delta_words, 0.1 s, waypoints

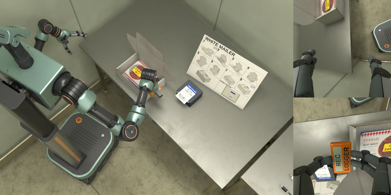R -17 1724 788, 12 99 7, -63 1 78, 37, tips 0 -28 129, 12 26 130, -12 25 130. L -487 1672 1092, 57 82 2, -69 50 -53, 126, tips 0 75 145, 12 -74 147, -12 -74 147. Base. Camera 2672, -3 92 40, 100 4 0

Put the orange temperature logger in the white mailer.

R left 61 down 5 away 59 ccw 12 tipleft 2 close 15t500510497i500492498m500492497 L right 0 cw 1i500500500m500500500 B500500500
